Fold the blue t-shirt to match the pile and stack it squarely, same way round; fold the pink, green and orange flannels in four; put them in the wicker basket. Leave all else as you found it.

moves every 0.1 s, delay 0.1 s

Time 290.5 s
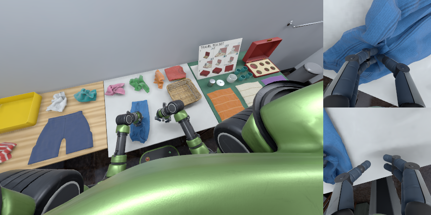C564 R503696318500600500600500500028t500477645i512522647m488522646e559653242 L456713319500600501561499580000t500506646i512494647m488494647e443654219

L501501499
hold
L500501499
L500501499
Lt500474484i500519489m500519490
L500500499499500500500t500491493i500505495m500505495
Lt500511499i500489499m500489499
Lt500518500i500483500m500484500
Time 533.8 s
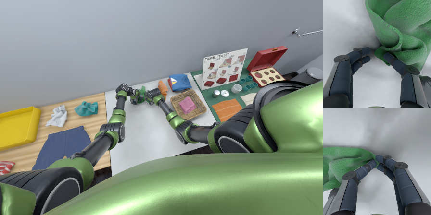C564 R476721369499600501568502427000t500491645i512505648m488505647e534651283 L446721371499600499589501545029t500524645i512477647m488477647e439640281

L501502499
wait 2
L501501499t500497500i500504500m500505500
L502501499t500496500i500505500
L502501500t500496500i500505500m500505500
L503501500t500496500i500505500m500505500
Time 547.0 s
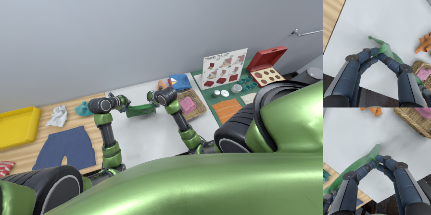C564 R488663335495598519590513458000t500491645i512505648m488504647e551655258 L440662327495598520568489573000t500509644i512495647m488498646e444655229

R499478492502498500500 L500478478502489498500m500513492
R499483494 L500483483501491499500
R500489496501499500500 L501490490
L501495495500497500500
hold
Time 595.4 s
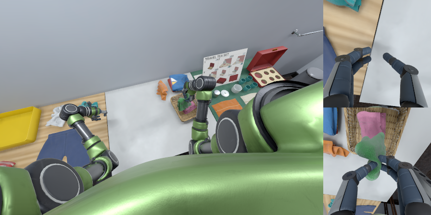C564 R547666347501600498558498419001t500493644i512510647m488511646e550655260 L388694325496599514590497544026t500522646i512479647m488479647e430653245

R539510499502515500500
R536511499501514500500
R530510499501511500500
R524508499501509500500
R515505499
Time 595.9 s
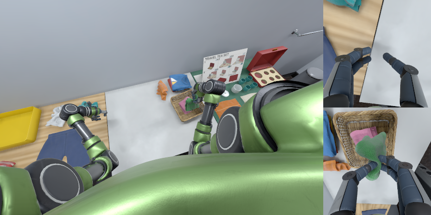C564 R561671347500600500543500410001t500493644i512510647m488511646e549655258 L388694325496599514590497544026t500522646i512479647m488479647e430653245

hold
hold
hold
hold
hold
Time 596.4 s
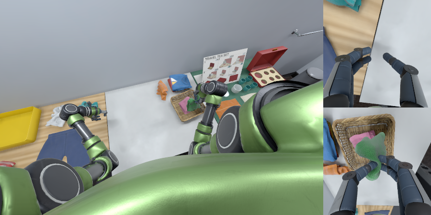C564 R563671347500600500541500409001t500493644i512510647m488511646e549655257 L388694325496599514590497544026t500522646i512479647m488479647e430653245

hold
R499500499
hold
hold
hold
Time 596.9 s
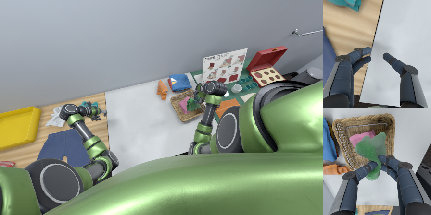C564 R563672347500600500541500409001t500493644i512510647m488511646e549655257 L388694325496599514590497544026t500522646i512479647m488479647e430653245

hold
R501499499
hold
hold
hold
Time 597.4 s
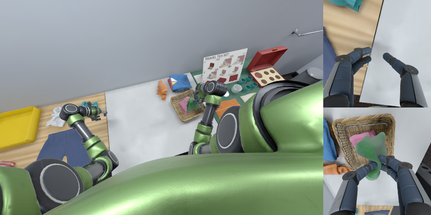C564 R563672347500600500541500409001t500493644i512510647m488511646e549655257 L388694325496599514590497544026t500522646i512479647m488479647e430653245

hold
hold
hold
hold
hold
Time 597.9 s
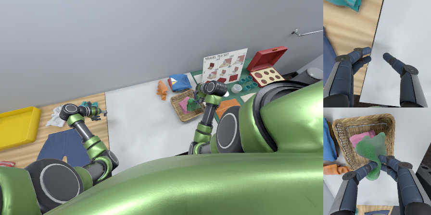C564 R563672347500600500541500409001t500493644i512510647m488511646e549655257 L388694325496599514590497544026t500522646i512479647m488479647e430653245

hold
hold
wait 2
R501502496
R502506492499501500500
R504511489498501499500
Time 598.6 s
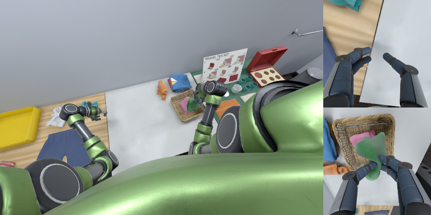C564 R563672347500600500541500409001t500493644i512510647m488511646e549655256 L388694325496599514590497544026t500522646i512479647m488479647e430653245

R504515488
R504519491498500499500
R502522494498500499500
R500523499498500499500
R498524502498500499500
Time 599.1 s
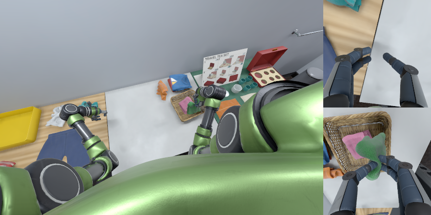C564 R564679343502600497540497409001t500493644i512510647m488511646e548655252 L388694325496599514590497544026t500522646i512479647m488479647e430653246

R497522506
R495520510
R494517516
R493516519
R493515520
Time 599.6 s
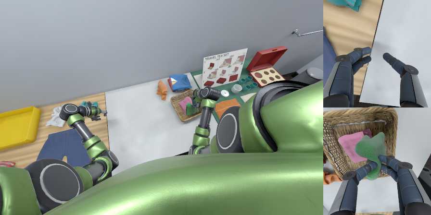C564 R562688347502600495541495409001t500493644i512510647m488511646e549655254 L388694325496599514590497544026t500522646i512479647m488479647e430653246

R492516519
R493516518502501501500
R493516518503500501500
R493517517503500501500
R493517517503500501500
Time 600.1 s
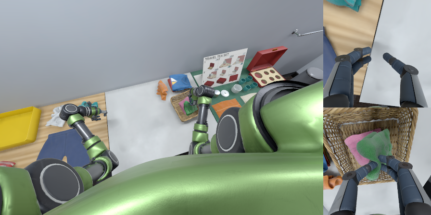C564 R559695356502600497541496409001t500493644i512510647m488511646e550655258 L388694325496599514590497544026t500522646i512479647m488479647e430653245

R493516517504500502500
R493516517504500502500
R493516517505501502500
R493516517506501502500
R494515516506501503500
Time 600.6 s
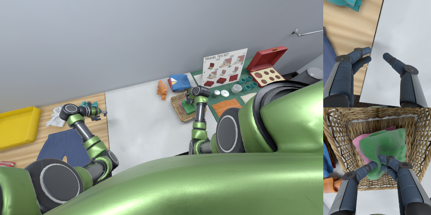C564 R556703363499600502540502409001t500493644i512510647m488511646e550655261 L388694325496599514590497544026t500522646i512479647m488479647e430653245

R494514515506500503500
R495511512505500502500
R496509509504500502500
R497505505m500479490
R499502502502500501500
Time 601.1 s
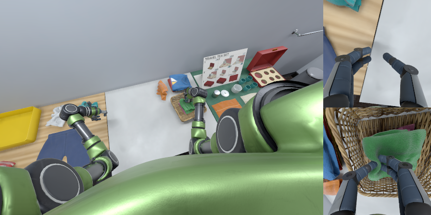C564 R554708369496600509540509409001t500493644i512510646m488511646e550655263 L388694325496599514590497544026t500522646i512479647m488479647e430653245

hold
hold
hold
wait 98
R500501500
R500502501502500501500t500518490i500484492m500484493
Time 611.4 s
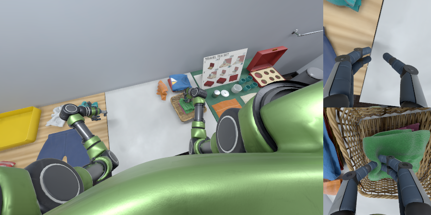C564 R554708370496599510540511409001t500493644i512510646m488511646e550655263 L388694325496599514590497544026t500522646i512479647m488479647e430653245

R499502502t500501497i500498497m500498497
R499501502t500487501i500510500m500510500
Rt500484502i500513501m500512501
R500500501t500484502i500513501m500512502
R500499501t500492501i500506500m500506501
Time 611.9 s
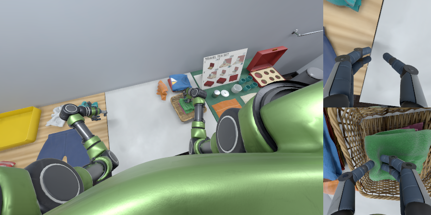C564 R553709371495599511540512409023t500479645i512520647m488520646e550655263 L388694325496599514590497544026t500522646i512479647m488479647e430653245

Rt500498500m500502500
R499497500t500501500
R499495500
R499490501t500501500
R500485501499500500500
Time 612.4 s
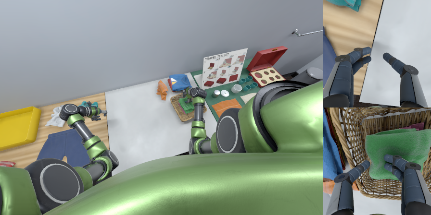C564 R553708371495599511540512409031t500475646i512523646m488523647e550655263 L388694325496599514590497544026t500522646i512479647m488479647e430653245

R499478501
R498473501499500499500i500499500
R494469502498499499500
R489467501497497498500
R481468500496496498500
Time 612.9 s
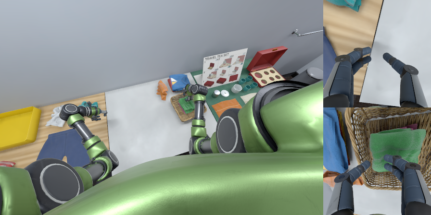C564 R551698372496599510541510409030t500476645i512523646m488523647e551655266 L388694325496599514590497544026t500522646i512479647m488479647e430653245

R474472498496495498500
R469480498497494499500
R467488498497494499500
R466495499497494499500
R465498500497494499500
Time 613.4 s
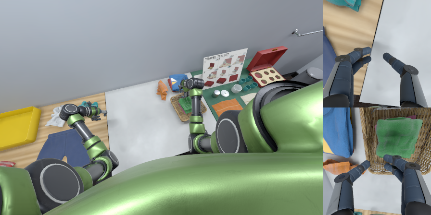C564 R540689372498600504548505412030t500476645i512523646m488523647e550654270 L388694325496599514590497544026t500522646i512479647m488479647e430653245

R464499501497494499500
R466500501498495499500
R470499501498496499500
R476499501499497499500
R485499500
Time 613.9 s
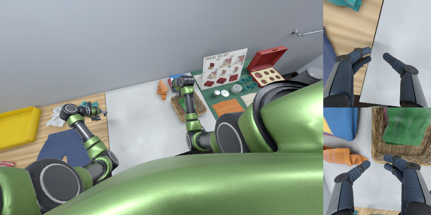C564 R526689372500600501554500416030t500476645i512523646m488523647e548654274 L388694325496599514590497544026t500522646i512479647m488479647e430653245

hold
hold
hold
hold
R500499500501496500500t500491500i500509500m500508500
R499499501502492500500t500485500i500515500m500514500
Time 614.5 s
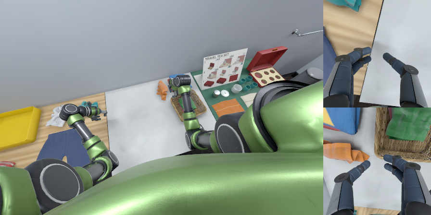C564 R523689373500600500555500417031t500475646i512523646m488524647e547654275 L388694325496599514590497544026t500522646i512479647m488479647e430653245

R498499502504488500500
R497498504505484500500t500493500i500508500m500508500
R496498504507481500500
R496498505507479500500
R496499505508479500500
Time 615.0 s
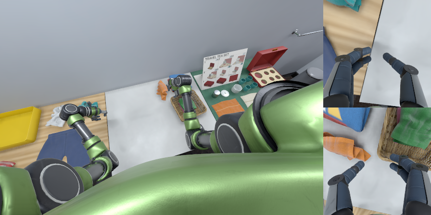C564 R522689374500600507571505430059t500461646i512537646m488537647e548654275 L388694325496599514590497544026t500522646i512479647m488479647e430653245

R496499505508478499500
R496499505508478499500
R496499505507478499500
R496499506507478500500
R497499506507478500500
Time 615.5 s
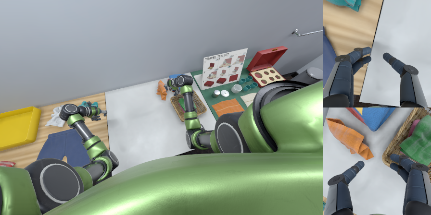C564 R520688377497598517590510457059t500461646i512537646m488538647e548654276 L388694325496599514590497544026t500522646i512479647m488479647e430653245

R497499506508478499500
R497500505508478497500
R497500505508479495500
R497500505507479494500
R497500505507479494500
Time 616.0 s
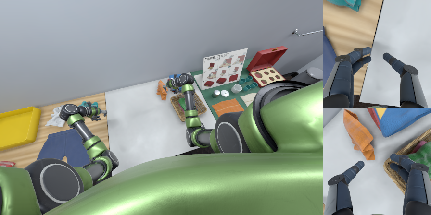C564 R518688380494596527599509488059t500461646i512537646m488538647e548653279 L388694325496599514590497544026t500522646i512479647m488479647e430653245

R497500506507479494500
R497500505508479493500
R497501505508479493500
R497501505508479493500
R497501506507479494500
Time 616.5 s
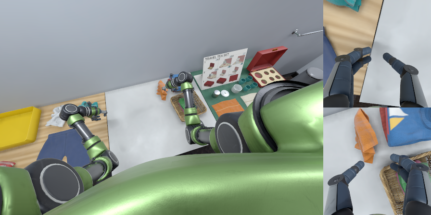C564 R517689383494593536598499520059t500461646i512537646m488538647e547652282 L388694325496599514590497544026t500522646i512479647m488479647e430653245

R498501506507479494500
R498502505507479493500
R498502505508479493500
R498501505508479493500
R498501506508479493500
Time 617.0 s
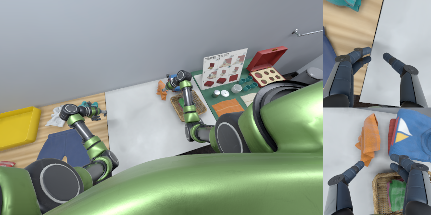C564 R516690386491590543587486548059t500461646i512537646m488538647e547651285 L388694325496599514590497544026t500522646i512479647m488479647e430653245

R499501506507479493500
R499502506507480492500
R499503507507480491500
R498503507508481490500
R498503507508481489500
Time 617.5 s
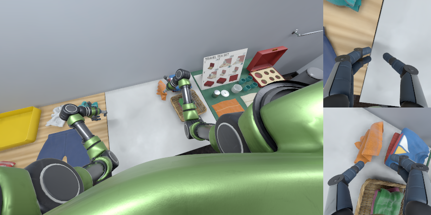C564 R515691389487586550567471569059t500461646i512537646m488538647e546650289 L388694325496599514590497544026t500522646i512479647m488479647e430653245

R499503507508481489500
R500503508508481489500
R500504508508481489500
R500504508508481488500
R500505507508482488500
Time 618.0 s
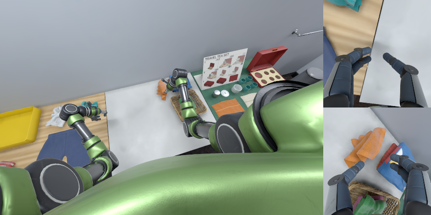C564 R514692393486582556540453579059t500461646i512537646m488538647e544649291 L388694325496599514590497544026t500522646i512479647m488479647e430653245

R500506507508482488500
R501506507508482489500
R501506507508481489500
R500507507508481489500
R500508506507481489500
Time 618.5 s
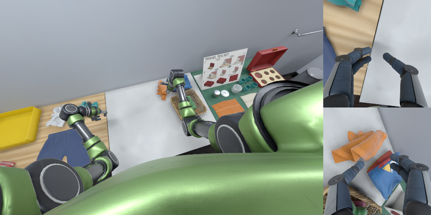C564 R514695396483578561509440579059t500461646i512537646m488538647e543649292 L388694325496599514590497544026t500522646i512479647m488479647e430653245

R500509506507482489500
R501510505506483490500
R500509504506486491500
R500507503504489493500
hold
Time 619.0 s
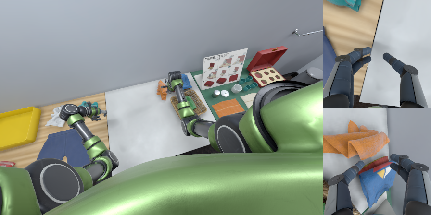C564 R514699399479575563480434572059t500461646i512537646m488538647e542649292 L388694325496599514590497544026t500522646i512479647m488479647e430653245

R501501500501497498500
hold
hold
hold
R500502499
R500505499
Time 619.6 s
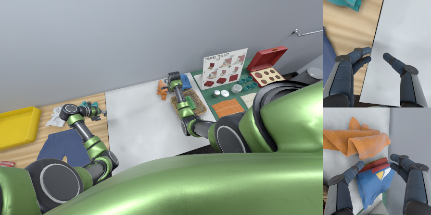C564 R514700399479575563476433570059t500461646i512537646m488538647e542649292 L388694325496599514590497544026t500522646i512479647m488479647e430653245

R499510498
R499513498
R499516498
R500517499
R500518500
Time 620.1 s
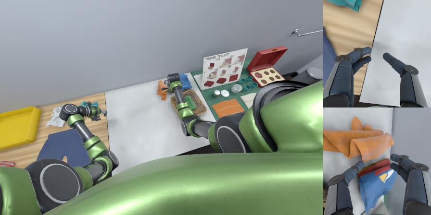C564 R514705399479575563476433570059t500461646i512537646m488538647e542649292 L388694325496599514590497544026t500522646i512479647m488479647e430653245

R500518502
R499513505
R498507509
R496502514
R495499516
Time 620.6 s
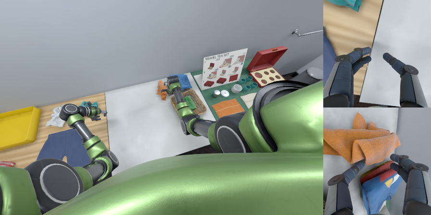C564 R513711401479575563476433570059t500461646i512537646m488538647e541647295 L388694325496599514590497544026t500522646i512479647m488479647e430653245

R494496515
R495494512
R495492508
R497491504
R498493501
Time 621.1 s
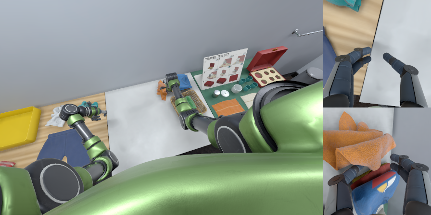C564 R511709407479575563476433570059t500461646i512537646m488538647e540645301 L388694325496599514590497544026t500522646i512479647m488479647e430653245

hold
R500498500
hold
hold
hold
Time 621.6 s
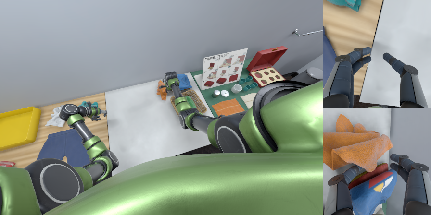C564 R510708407479575563476433570059t500461646i512537646m488538647e539645301 L388694325496599514590497544026t500522646i512479647m488479647e430653245

R501500498t500505500i500495500m500495500
R501500497
R501501497t500505500i500495500m500495500
R501501497t500505500i500495500m500495500
R501501497t500505500i500495500m500495500
R501501497t500505500i500495500m500495500
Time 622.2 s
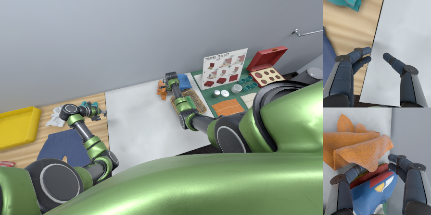C564 R510709406479575563476433570046t500468646i512531647m488531647e540645300 L388694325496599514590497544026t500522646i512479647m488479647e430653245

R501500497t500506500i500495500m500495500
R501500497t500506500i500495500m500495500
R501501497t500506500i500495500m500495500
R501501497t500506500i500495500m500495500
R501501497t500506500i500495500m500495500
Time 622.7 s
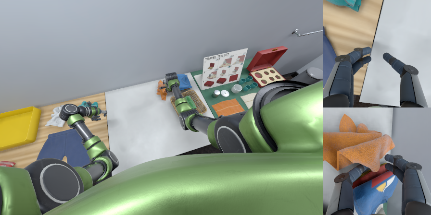C564 R511709406479575563476433570030t500477646i512524647m488524647e540645299 L388694325496599514590497544026t500522646i512479647m488479647e430653245

R501501497t500506500i500495500m500495500
R501501497t500506500i500495500m500495500
R501501497t500506500i500495500m500495500
R501501497t500506500i500495500m500495500
R501501497t500506500i500495500m500495500
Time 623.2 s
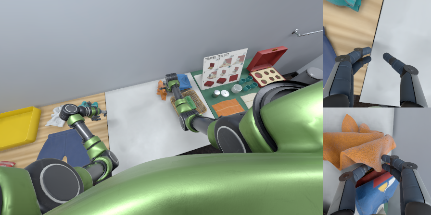C564 R511710405479575563476433570014t500486646i512517647m488517647e540646298 L388694325496599514590497544026t500522646i512479647m488479647e430653245

R501501497t500506500i500495500m500495500
R501501497t500506500i500495500m500494500
R501501497t500506500i500495500m500494500
R501501497t500506500i500495500m500494500
R501501497t500505499i500494500m500493499
